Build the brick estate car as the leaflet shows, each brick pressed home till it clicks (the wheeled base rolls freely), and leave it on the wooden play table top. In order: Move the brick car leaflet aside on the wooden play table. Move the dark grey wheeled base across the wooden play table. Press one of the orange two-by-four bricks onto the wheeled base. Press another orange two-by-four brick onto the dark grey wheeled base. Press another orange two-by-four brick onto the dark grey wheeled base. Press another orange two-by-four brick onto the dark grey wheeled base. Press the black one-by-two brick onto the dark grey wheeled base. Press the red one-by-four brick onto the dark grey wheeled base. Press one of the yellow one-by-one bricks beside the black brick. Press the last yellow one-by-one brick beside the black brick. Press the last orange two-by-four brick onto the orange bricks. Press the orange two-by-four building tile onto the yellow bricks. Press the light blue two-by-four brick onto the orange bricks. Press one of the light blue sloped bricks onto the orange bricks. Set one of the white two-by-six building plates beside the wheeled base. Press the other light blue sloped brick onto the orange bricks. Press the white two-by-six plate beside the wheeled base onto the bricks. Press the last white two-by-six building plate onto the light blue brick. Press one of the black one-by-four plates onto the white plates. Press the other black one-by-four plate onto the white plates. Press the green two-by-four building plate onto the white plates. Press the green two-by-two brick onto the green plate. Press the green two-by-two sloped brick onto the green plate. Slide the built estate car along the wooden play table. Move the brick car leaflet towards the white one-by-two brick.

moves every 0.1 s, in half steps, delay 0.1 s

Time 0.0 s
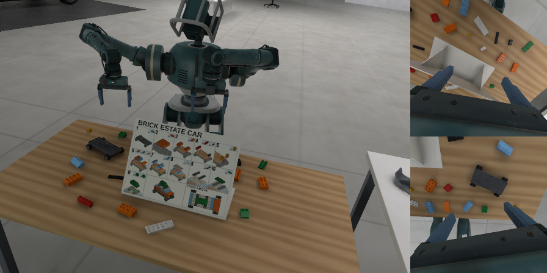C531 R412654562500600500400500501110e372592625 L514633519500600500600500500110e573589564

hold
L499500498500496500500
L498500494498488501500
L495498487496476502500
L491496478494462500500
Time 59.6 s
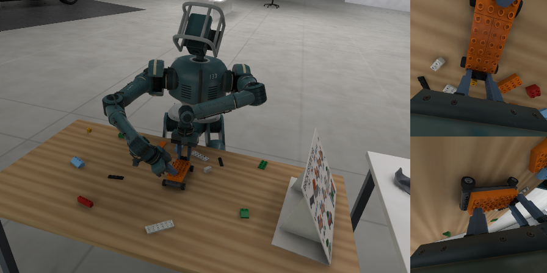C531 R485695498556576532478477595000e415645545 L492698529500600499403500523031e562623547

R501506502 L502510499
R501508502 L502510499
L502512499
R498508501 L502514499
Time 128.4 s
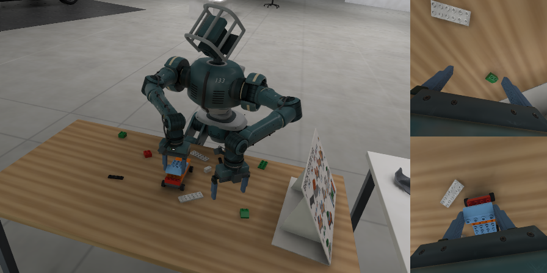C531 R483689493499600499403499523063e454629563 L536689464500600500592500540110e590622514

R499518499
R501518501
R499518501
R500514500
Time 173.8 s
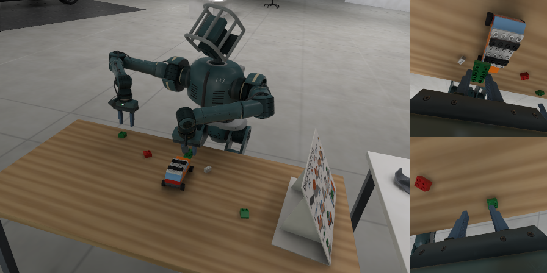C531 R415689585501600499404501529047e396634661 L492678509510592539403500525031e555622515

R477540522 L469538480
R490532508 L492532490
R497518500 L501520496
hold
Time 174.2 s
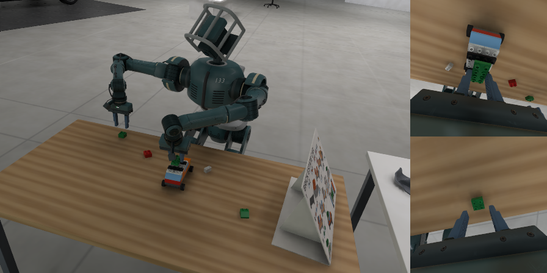C531 R410697590500600500404500529047e397636664 L486684507509592538403500524031e550626515

R500502500 L501504499
hold
hold
hold
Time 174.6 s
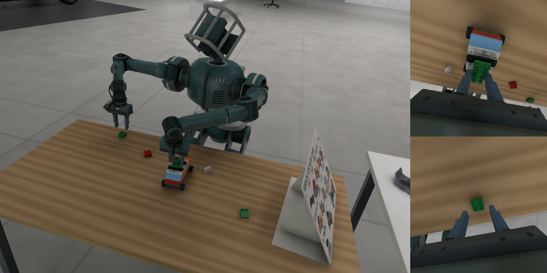C531 R410697590500600500404500529047e397636664 L487685506509592537403500524031e550626515

hold
L501504501
L503508503
L503510503
L501510501
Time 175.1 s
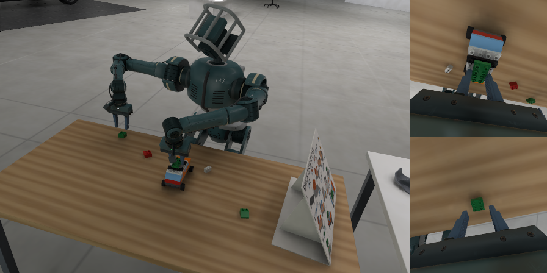C531 R410697590500600500404500529047e397636664 L487686507510592537403500524031e550626515

L500512500
L500514500
L501520499
L501526499
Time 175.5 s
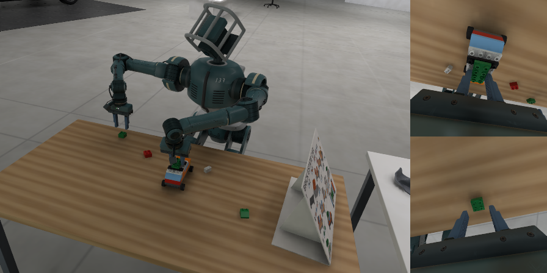C531 R411697590500600500404500529047e397636664 L487687507509592538403500524031e550627515

L501526499500500497500
hold
hold
hold
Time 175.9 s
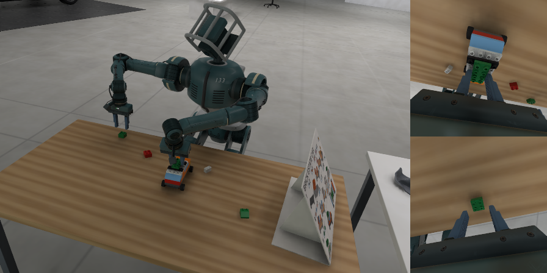C531 R411697590500600500404500529047e397636664 L487687506510592538403501524031e550627515

L500510503500500500500
L500498503
L500494503
L500492503
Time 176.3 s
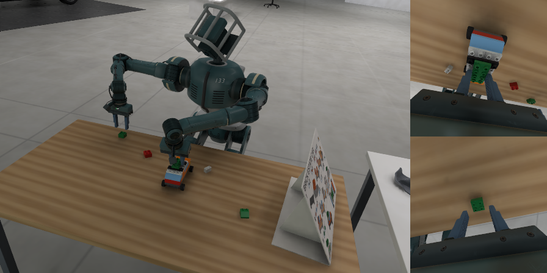C531 R410697590500600500404500529047e397636664 L487686507510592538403501524031e550626515

L500496500
hold
hold
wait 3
L499504499
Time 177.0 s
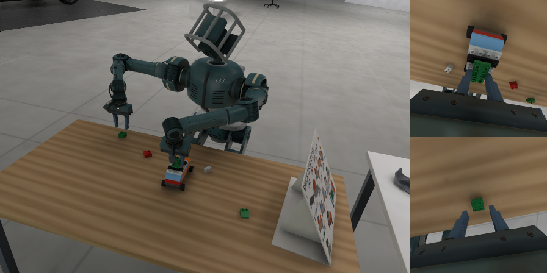C531 R410697590500600500404500529047e397636664 L487686507510592538403501524031e550626515

L499506499
L499508499
L500510500
L500514500
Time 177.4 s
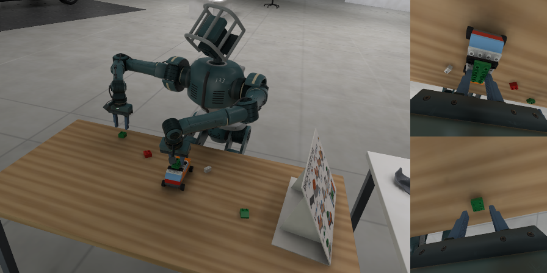C531 R410697590500600500404500529047e397636664 L487687507510592538403501524031e550627515

L501520499499498499500
L501524499
hold
hold
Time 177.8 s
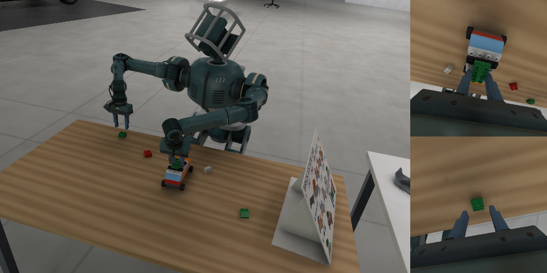C531 R411697590500600500404500529047e397636664 L487687506510592538403501523031e550627515

hold
hold
L501510501
L501496501500500500500
L501492501
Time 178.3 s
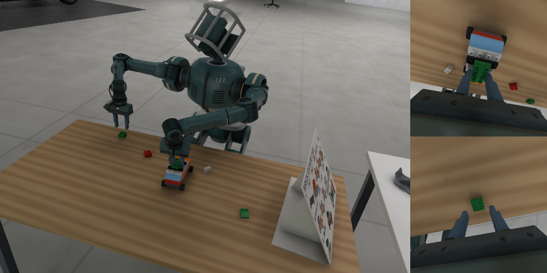C531 R410698590500600500404500529047e397636664 L487687507510592538403501523031e550627515

hold
hold
hold
hold
hold
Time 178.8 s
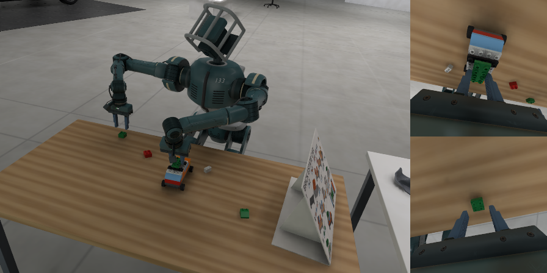C531 R410697590500600500404500529047e397636664 L487686507510592538403501523031e550626515

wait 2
L500504500
L500506500
L500508500
L500510500
L500514500
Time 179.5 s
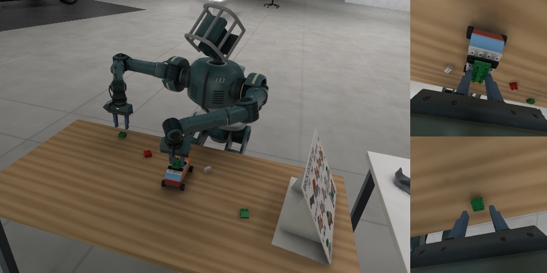C531 R410697590500600500404500529047e397636664 L487687507509592538403501523031e550627515

L501516499
L501520499
L501518499499500499500
hold
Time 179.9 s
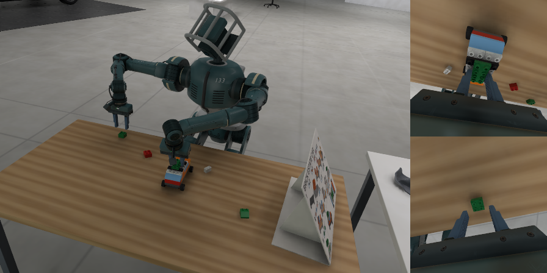C531 R410697590500600500404500529047e397636664 L487688507509592538403500523031e550628515

hold
R500518497 L500508500500500500500
R501536496 L500502500500500500510
R501546496 L500500500500500500509
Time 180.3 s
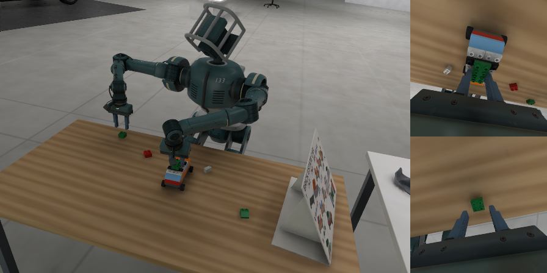C531 R411700590500600500404500529047e397636663 L487688507509592538403500523031e550628515

R501544499
R500532500
R500520500500500500460
R500508500499500501460
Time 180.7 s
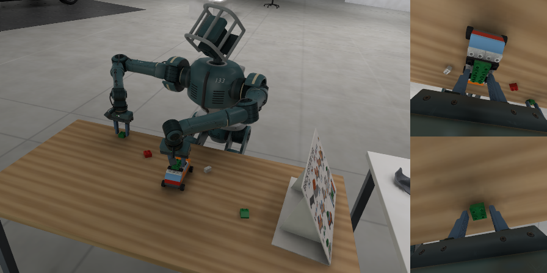C531 R411708589500600500404500529046e396637661 L487688507509592538403500523040e550627515

R500502500499500501460
hold
hold
hold
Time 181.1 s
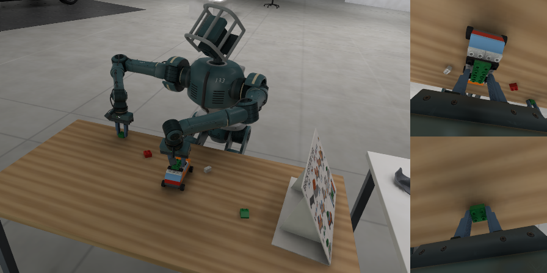C531 R411708589500600500404500529031e396637662 L487688507509592538403500523040e550627515

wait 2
R500488500 L500488500
R503476497 L504474498
R512458487 L521462486497498500500
R527448470501498499500 L542458471493496499507
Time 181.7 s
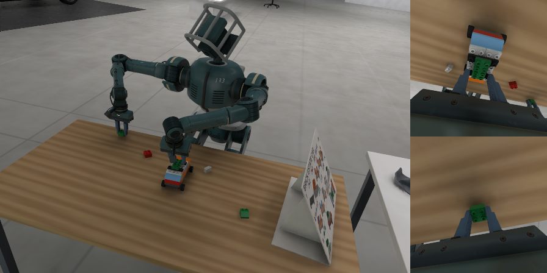C531 R412704588500600499404500529031e396636661 L488683505509592537403501523040e552625515

R547444445e485462430 L570466450487492499500e566464492
R564450423500498500500 L593480433483490501500e586468491
R576460410 L604496424482488502500
R580468405500498500500 L607508424482488502500
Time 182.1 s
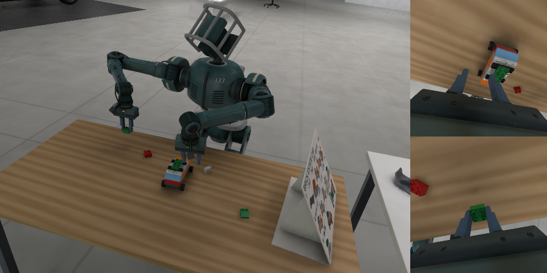C531 R424693573499600500404499527031e393627641 L506678493506596527401502515047e569619513

R580474405 L605516422482488502500
R580474405499498499500 L605520422480488501500
R582474407e536466382 L605520425480488501500
R580474408499498499500e548466387 L604522427482490502500
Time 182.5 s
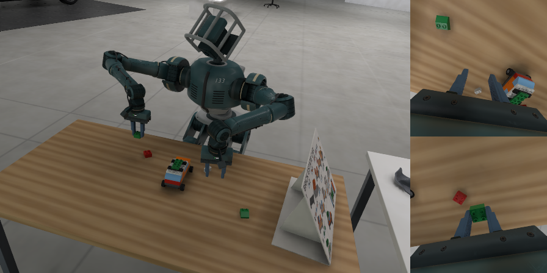C531 R441687553500600500404500527031e399619614 L529682477503599514400502506047e587620514

R580474405 L604528424482488502500
R580474405499498499500 L598536427483488504500
R580474405 L578544444487492502500
R580474408500498500500 L552548463492494500500
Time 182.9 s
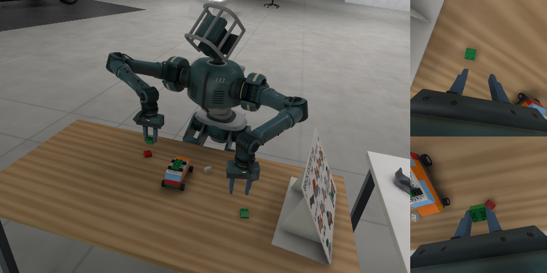C531 R458682533500600500403500525031e412615592 L549689462500600502400500499047e599624516

R579476407500498500500e585494415 L525542482494496500500
R579476407e594492423 L508532494
R580480405499498499500 L499518499
R577490408 L497508500
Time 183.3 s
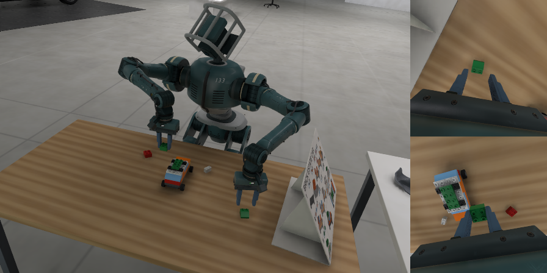C531 R475677513500600500403500524031e432615574 L553696460500600500400500497047e600627516

R560512428497498500500
R539530451
R517534475 L500500500
R505528491
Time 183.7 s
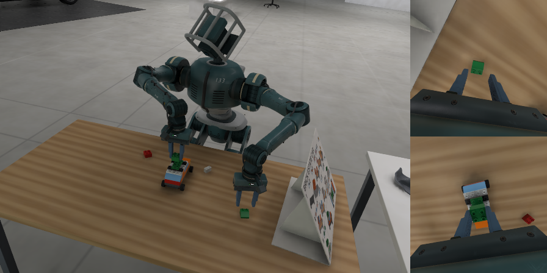C531 R485681502500600499403500524031e446621566 L552697460500600500400500497047e600627516

R499516499500500500500
R499508501
hold
hold
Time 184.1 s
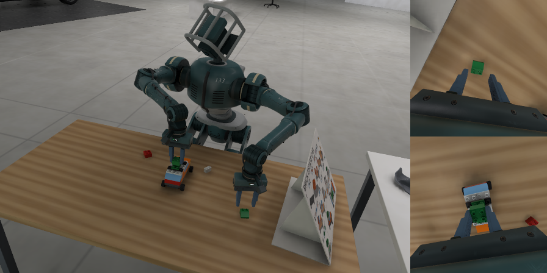C531 R485683502500600499403500523031e446622566 L552697460500600500400500497047e600627516

R499500499
hold
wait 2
R499504499
R496508496500500503500
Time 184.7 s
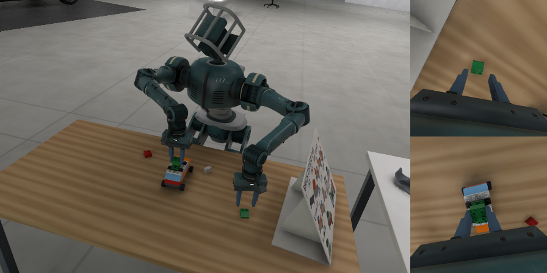C531 R485683501500600499403500524031e446622566 L552697460500600500400500497047e600627516

R496510496
R500512497
R500514500
R500516500
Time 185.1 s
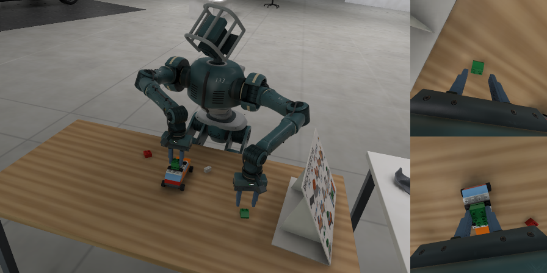C531 R484685501498600499403499524031e446623566 L552697460500600500400500497047e600627516

R500524503
R500530503501498501500e503508497
R500532503
hold
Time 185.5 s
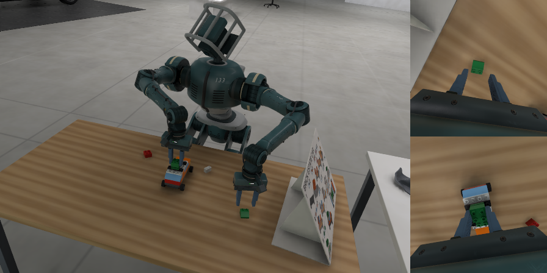C531 R484685501498600499403499523031e447623566 L553697460500600500400500497047e600627516

R500532503503500500500 L499502499
hold
hold
R500512500
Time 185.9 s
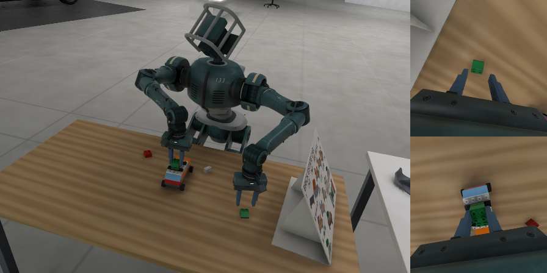C531 R484685501498600499403499523031e447623566 L552697460500600500400500497047e600628516

R500496500501500499500
R499490499
R500488500
hold
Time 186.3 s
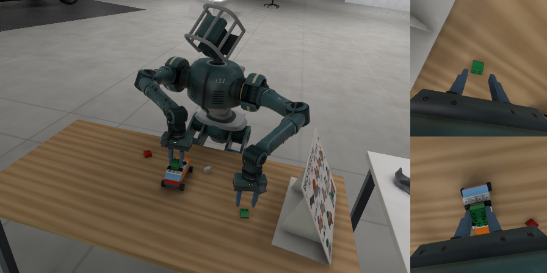C531 R484685501499600499403499523031e446622566 L552697460500600500400500497047e600628516

hold
hold
hold
hold
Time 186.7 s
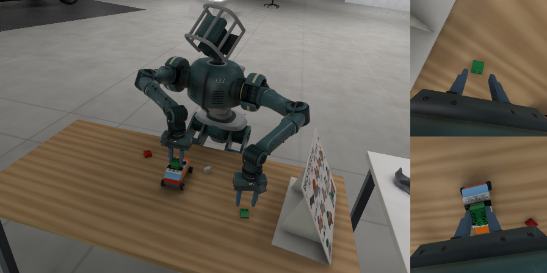C531 R484684501499600499403499523031e446622566 L552697460500600500400500497047e600627516

R500496500494500503500
R500496500489500503500
R500500500
R500506500
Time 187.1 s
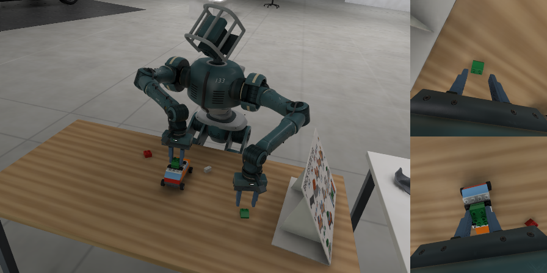C531 R485684501497600494403499523031e445621567 L552697460500600500400500497047e600627516

R501512501
R501516501
R499518501
R499522501
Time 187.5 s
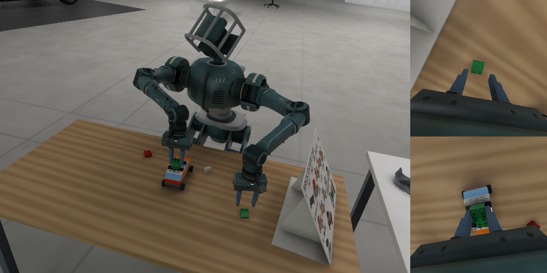C531 R485685501497600494403499523031e444622567 L552697460500600500400500497047e600627516

R499524501501500501500
hold
R499524501
hold
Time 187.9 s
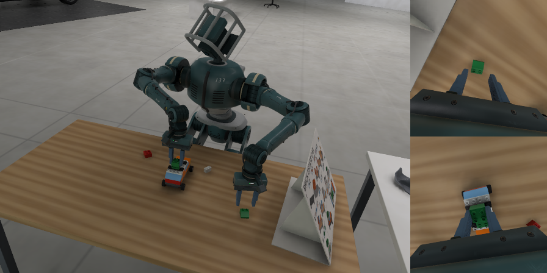C531 R485685501497600495403499523031e445622566 L552697460500600500400500497047e600627516

hold
hold
R499528501
R497532503
R497534503
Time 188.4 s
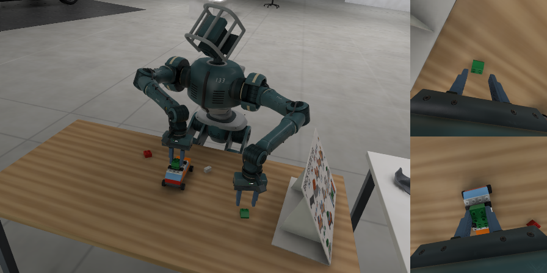C531 R485685501497600495403499523031e444622566 L552697460500600500400500497047e600627516

hold
R497534500501498501500
hold
hold
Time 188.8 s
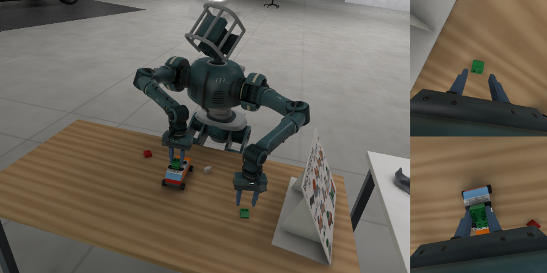C531 R485685501498600495403499523031e445622566 L553697460500600500400500497047e600627516

R499518501500500500500e500496500
R500504500500500500510e499494501
R500500497499500501506e499498501
Re499498501
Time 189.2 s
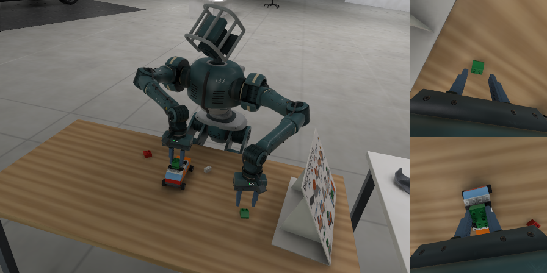C531 R485685501498600496403499523037e445622566 L552697460500600500400500497047e600627516

hold
R500496500501500499500
R497476497506500497500
R497456494510500495473
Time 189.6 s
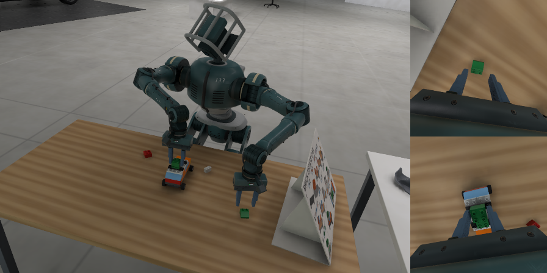C531 R485685501498600496403499523037e445621566 L552697460500600500400500497047e600627516

R498464496507500495500
hold
hold
hold
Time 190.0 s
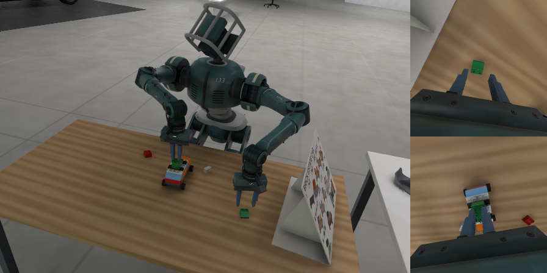C531 R484679501500600500403500523009e447620566 L552697460500600500400500497047e600627516

hold
R500502500
R500512500
R500520500
R499524501503500500500
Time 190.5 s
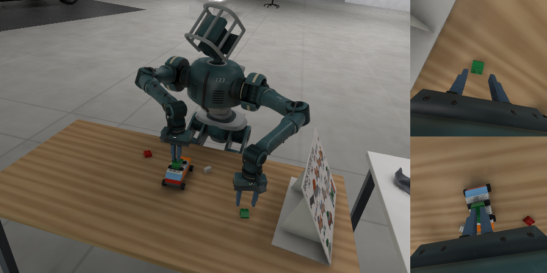C531 R484681501500600500403500523009e447621566 L552697460500600500400500497047e600627516

R500524503
R499532504
R499538504504498501500
hold
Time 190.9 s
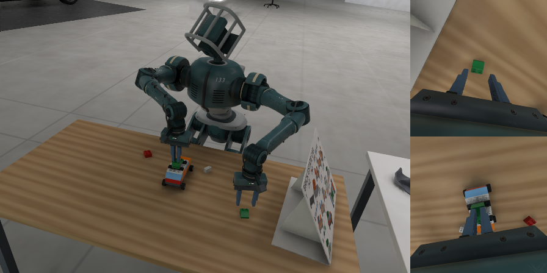C531 R484681501500600500403500523009e447622566 L553696460500600500400500497047e600627516

R499540501
hold
hold
R497530503503500500540
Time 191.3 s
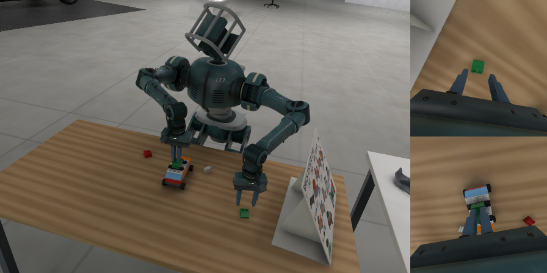C531 R484681501500600500403500523009e447622566 L553697460500600500400500497047e600627516

R499520501
R499500501e500492503
R499478501500500500500
R501464499497500500500
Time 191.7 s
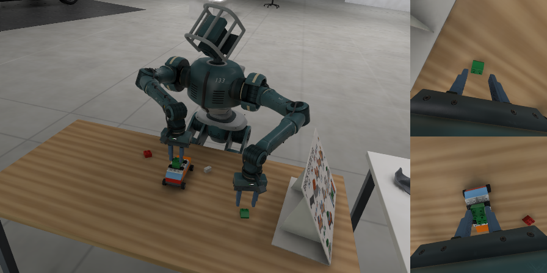C531 R484679501500600501403500523039e447620566 L552697460500600500400500497047e600627516

R500468497
R500484497
R501492499
hold
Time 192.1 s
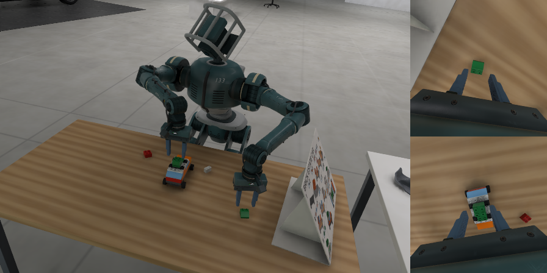C531 R484675501500600501403500523049e448618566 L552697460500600500400500497047e600627516

hold
hold
R500506506499502499500
R502514513499504499500
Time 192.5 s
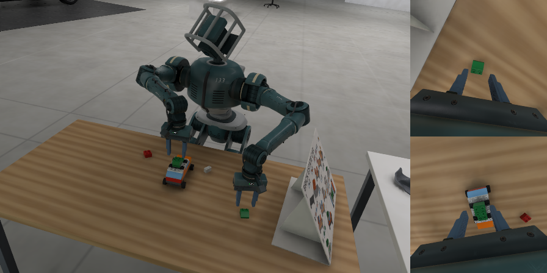C531 R485675501500600500403500523049e447618566 L552697460500600500400500497047e600627516

R504526517500506500500
R505536515
R505536510500502500500
R502530504500502500500
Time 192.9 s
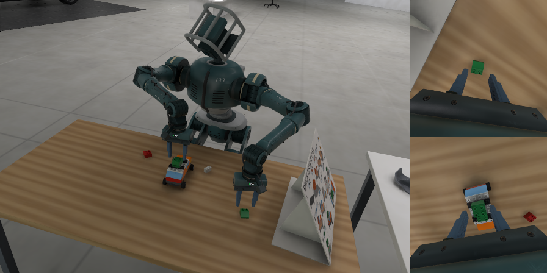C531 R486681504500600500403500526049e444620567 L552697460500600500400500497047e600627516

R500520500
R500512500500500500460
R500506500500500500460
R500502500500500500460
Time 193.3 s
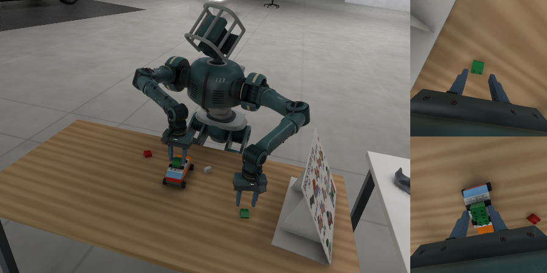C531 R486684504500600500404500527034e444622567 L552697460500600500400500497047e600627516

R500500500500500500465
R500500500
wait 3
R500496500
R500492500
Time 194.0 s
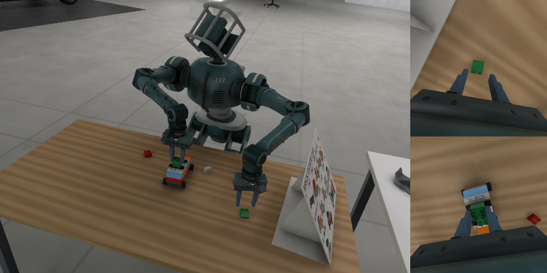C531 R486684504500600500404500527031e444622567 L552697460500600500400500497047e600627516

R499492501500496500500e501490501
R497496503500492500500
hold
hold
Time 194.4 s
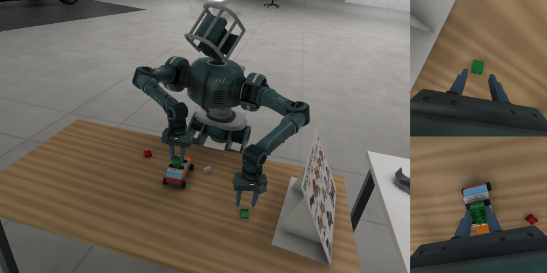C531 R485683504500600500403500523031e444620567 L552697460500600500400500497047e600627516

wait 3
R501502501499500501500
R501504501
R501508501
R500510500
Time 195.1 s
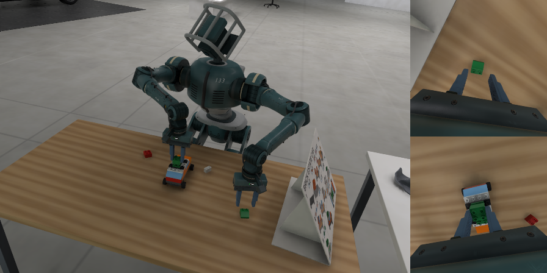C531 R485684505499600499403500523031e443621567 L552697460500600500400500497047e600627516

R500514500
R499516501
R499522504
R499528504
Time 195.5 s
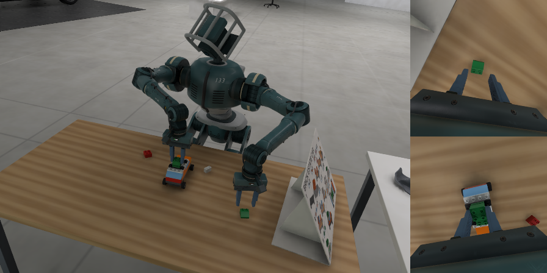C531 R486685505500600499403500523031e443622567 L552697460500600500400500497047e600627516

hold
R499524501
hold
hold
